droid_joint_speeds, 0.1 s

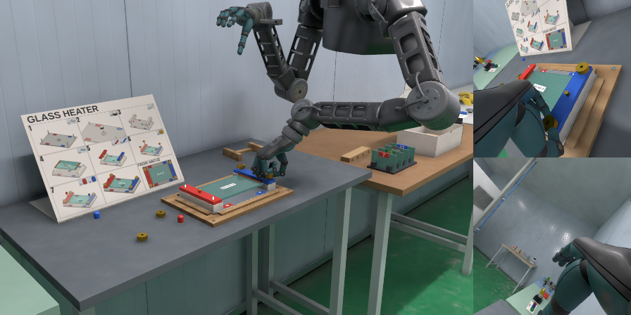R joints 10 6 -27 141 28 -64 -6, 419 41 449, 46 54 -70, 44 54 71, 96, tips 15 -12 123, 21 106 124, 4 106 125, -13 107 122. L joints -4 47 -48 124 -8 -64 64, 344 172 46, 0 1 -100, -100 4 0, 7, tips 18 -31 105, 18 -63 106, 6 -43 69, -10 -40 61. Torso joints 527. Base. Camera 746 1420 546, -22 -92 -31, -97 24 0

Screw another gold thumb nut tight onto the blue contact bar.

[-0.01, 0.00, 0.00, 0.01, 0.00, 0.00, 0.00, 0.00, 0.000, 0.000, 0.000, 0.000, 0.000, 0.000, 0.000, 0.000, 0.000, 0.000, 0.000, 0.000, 0.83, 0.66, -0.63, -0.22, 1.57, 1.39, -2.02, 1.00, 0.000, 0.000, 0.000, 0.000, 0.000, 0.000, 0.000, 0.000, -0.017, 0.000, 0.000, -0.017, 0.000, 0.000, 0.000, 0.00]
